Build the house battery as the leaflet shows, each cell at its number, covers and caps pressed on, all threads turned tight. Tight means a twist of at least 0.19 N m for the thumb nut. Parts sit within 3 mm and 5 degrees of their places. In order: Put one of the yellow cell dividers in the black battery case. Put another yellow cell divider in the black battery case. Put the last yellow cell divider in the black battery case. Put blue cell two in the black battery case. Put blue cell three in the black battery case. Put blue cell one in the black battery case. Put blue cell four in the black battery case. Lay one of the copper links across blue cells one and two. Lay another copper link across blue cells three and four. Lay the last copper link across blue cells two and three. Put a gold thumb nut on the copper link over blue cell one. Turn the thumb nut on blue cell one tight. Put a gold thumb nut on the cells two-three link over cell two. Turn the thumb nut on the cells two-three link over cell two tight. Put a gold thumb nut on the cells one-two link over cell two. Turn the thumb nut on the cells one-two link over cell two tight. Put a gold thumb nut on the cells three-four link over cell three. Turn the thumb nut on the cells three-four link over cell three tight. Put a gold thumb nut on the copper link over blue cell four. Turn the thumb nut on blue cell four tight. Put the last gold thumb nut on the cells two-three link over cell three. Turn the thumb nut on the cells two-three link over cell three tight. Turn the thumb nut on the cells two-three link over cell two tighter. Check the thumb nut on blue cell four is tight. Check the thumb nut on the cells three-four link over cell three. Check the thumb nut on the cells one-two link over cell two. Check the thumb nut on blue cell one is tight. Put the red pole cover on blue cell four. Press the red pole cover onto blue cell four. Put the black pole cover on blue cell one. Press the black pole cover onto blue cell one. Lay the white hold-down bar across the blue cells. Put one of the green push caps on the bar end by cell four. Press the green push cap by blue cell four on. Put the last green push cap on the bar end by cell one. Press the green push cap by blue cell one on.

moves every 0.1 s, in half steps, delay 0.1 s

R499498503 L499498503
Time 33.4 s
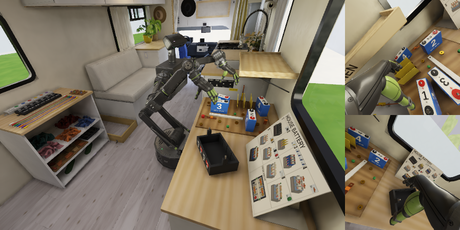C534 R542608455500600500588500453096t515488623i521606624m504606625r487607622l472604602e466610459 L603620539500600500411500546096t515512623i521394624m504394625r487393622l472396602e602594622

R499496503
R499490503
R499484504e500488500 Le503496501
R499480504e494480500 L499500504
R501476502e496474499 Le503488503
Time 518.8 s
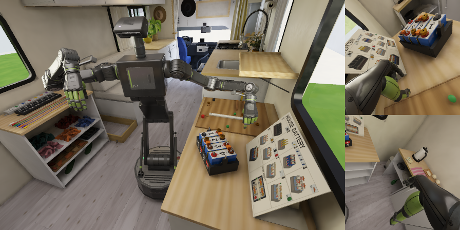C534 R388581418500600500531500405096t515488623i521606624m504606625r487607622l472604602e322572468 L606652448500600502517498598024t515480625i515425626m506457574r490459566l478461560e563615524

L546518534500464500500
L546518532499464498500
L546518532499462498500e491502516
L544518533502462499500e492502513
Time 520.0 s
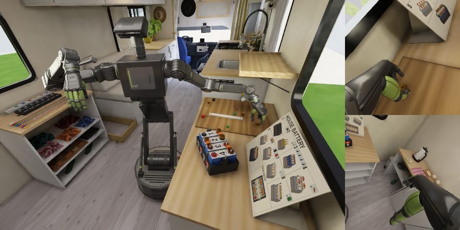C534 R388581418500600500531500405096t515488623i521606624m504606625r487607622l472604602e322572468 L637665471499600502438498579024t515480625i515425626m506457574r490459566l478461560e559618526

L515506512502486499500
hold
hold
L498496501499500498500
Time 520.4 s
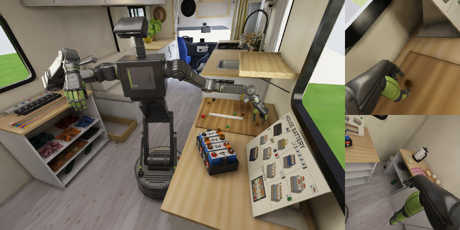C534 R388581418500600500531500405096t515488623i521606624m504606625r487607622l472604602e322572468 L640667473499600502432498573024t515480625i515425626m506457574r490459566l478461560e559618526

hold
L498500501
L497508499
L496518499
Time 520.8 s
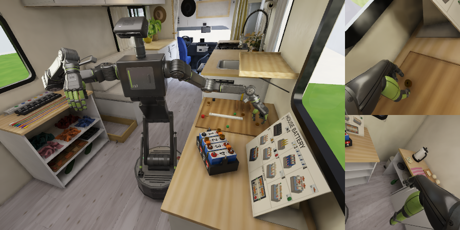C534 R388581418500600500531500405096t515488623i521606624m504606625r487607622l472604602e322572468 L640667473500600502432499573024t515480625i515425626m506457574r490459566l478461560e559619526

L496518501
L498514501
L499506498
L497502499
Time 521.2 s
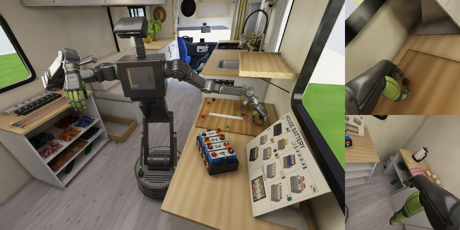C534 R388581418500600500531500405096t515488623i521606624m504606625r487607622l472604602e322572468 L639671473500600502432498573024t515480625i515425626m506457574r490459566l478461560e558620525

hold
L498498501
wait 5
L499498498
hold
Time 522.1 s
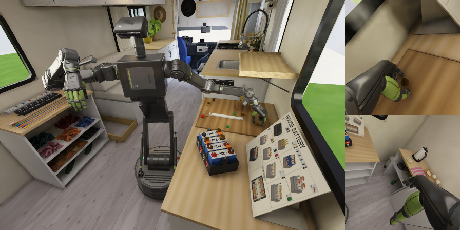C534 R388581418500600500531500405096t515488623i521606624m504606625r487607622l472604602e322572468 L639671473500600502432499573024t515480625i515425626m506457574r490459566l478461560e558620525

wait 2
Lt500493500i500506500
hold
Li500506500
Lt500495500i500506500
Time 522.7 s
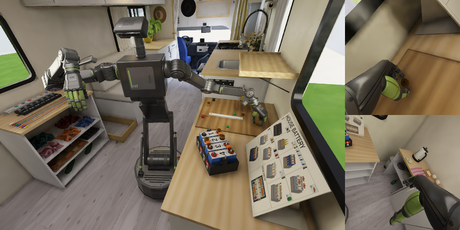C534 R388581418500600500531500405096t515488623i521606624m504606625r487607622l472604602e322572468 L639671473500600502432499573017t515475625i516429626m506457574r490459566l478461560e558620525

Lt500495500i500506500
Lt500495500i500506500
Lt500499499i500502499
Lt500494498i500507498r500500499l501499499
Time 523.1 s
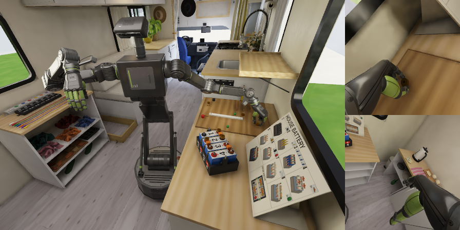C534 R388581418500600500531500405096t515488623i521606624m504606625r487607622l472604602e322572468 L639671473500600502432499573010t515471625i516434626m506457574r490459566l478461560e558620525

Lt501488496i501512496m500500497r500500497l501500497
Lt502485496i502514496l501500497
Lt502486496m500500497r500500497l501500497
Li502514496m500500497r500500497l501499497
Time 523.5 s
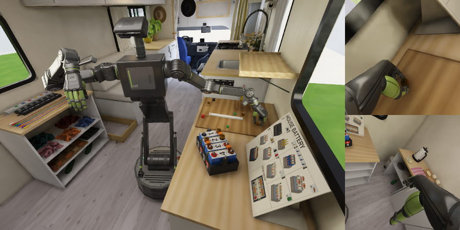C534 R388581418500600500531500405096t515488623i521606624m504606625r487607622l472604602e322572468 L639671473500600502432499573009t515470624i515436625m506457572r490459564l479461557e558620525

Lm500500497
Lm500500497r500500497l500500498
Lm500500497r500500497l500500498
L497482499
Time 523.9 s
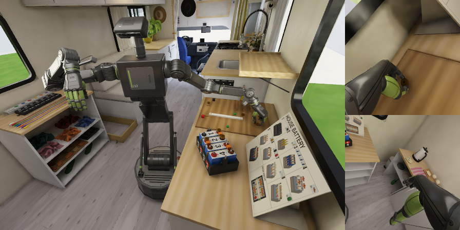C534 R388581418500600500531500405096t515488623i521606624m504606625r487607622l472604602e322572468 L639671473500600502432499573008t515470624i515437625m506457568r491460560l479460554e558620525

L494456496500502500500m500500497r499499497l500499498
L484442486500512500500
L467446474500526500500
L455456465500534500500m500499498r500499499l500499499
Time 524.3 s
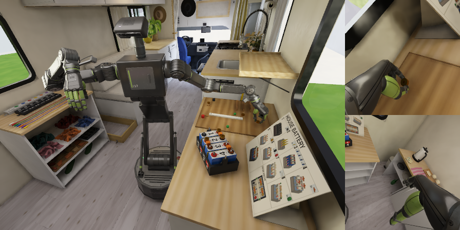C534 R388581418500600500531500405096t515488623i521606624m504606625r487607622l472604602e322572468 L637663471500600502437499577008t515470624i515437625m506457565r490459557l479460552e559617527

L452466462500536500500
L452472460500536500500
L453472459498536501500m500499499r500499499
L454472461498536501500
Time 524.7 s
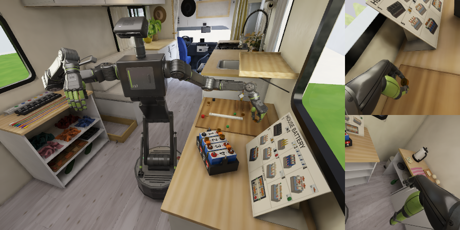C534 R388581418500600500531500405096t515488623i521606624m504606625r487607622l472604602e322572468 L628656462501600502459499591009t515470624i515437625m506456563r490458556l478459551e561616527

L453472459500536500500
L454472461501536502500
L454472461501536502500
L453470459500536500500
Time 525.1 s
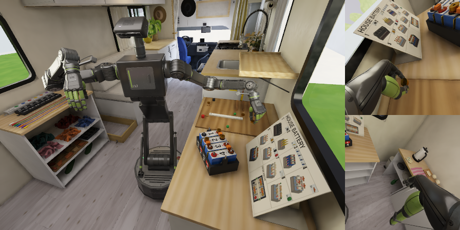C534 R388581418500600500531500405096t515488623i521606624m504606625r487607622l472604602e322572468 L618650453500600501486499599009t515470624i515437625m506455562r490458556l478459551e563614525

L452470460498536501500
L452472462498536501500
L454472461500536500500
L454472461500536500500
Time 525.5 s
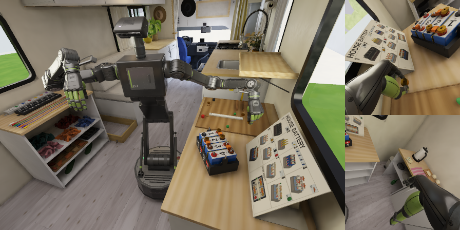C534 R388581418500600500531500405096t515488623i521606624m504606625r487607622l472604602e322572468 L608645444501600501513499599009t515470624i515437625m506455562r490458556l478459551e567611520

L454472461501536502500
L454472461501536502500
L454470461500534500500
L455472463500534500500e521472471
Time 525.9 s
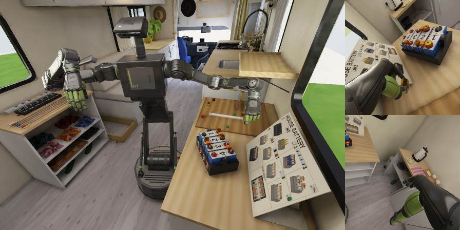C534 R388581418500600500531500405096t515488623i521606624m504606625r487607622l472604602e322572468 L599639435500600501540499592009t515470624i515437625m506455562r490458556l478459551e571607513

L452472462498536501500
L453472464500536500500
L454470461500536500500
L454470461500536500500
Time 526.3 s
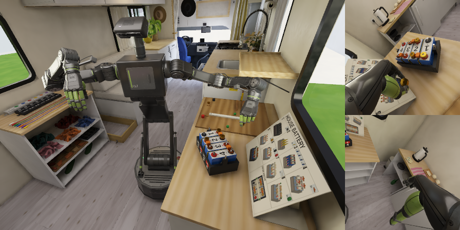C534 R388581418500600500531500405096t515488623i521606624m504606625r487607622l472604602e322572468 L590634427501600501560499580009t515470624i515437625m506455562r490458556l478459551e575603508

L454472461498536501500
L454470461498536501500
L453470464500536500500
L453470464500536500500
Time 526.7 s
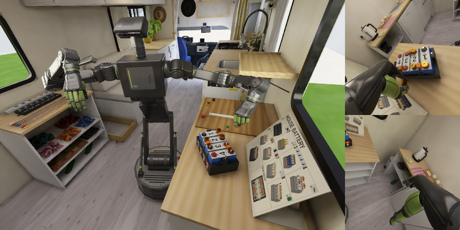C534 R388581418500600500531500405096t515488623i521606624m504606625r487607622l472604602e322572468 L581628418501600500580499560009t515470624i515437625m506455562r490458556l478459551e579595498

L452472462500534500500
L454472461500534500500
L455472463498536501500
L458492466498532501500
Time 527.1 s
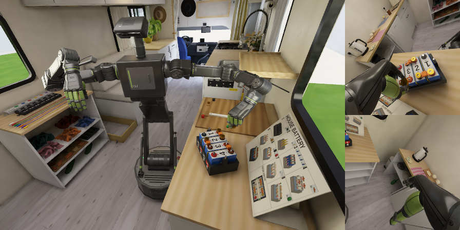C534 R388581417500600500531500405096t515488623i521606624m504606625r487607622l472604602e322572468 L570622408501600501594499533009t515470624i515437625m506455562r490458556l478459551e581573483

L464528472500526500500
L475556484501518502500
L489564493499508503500
L498548501
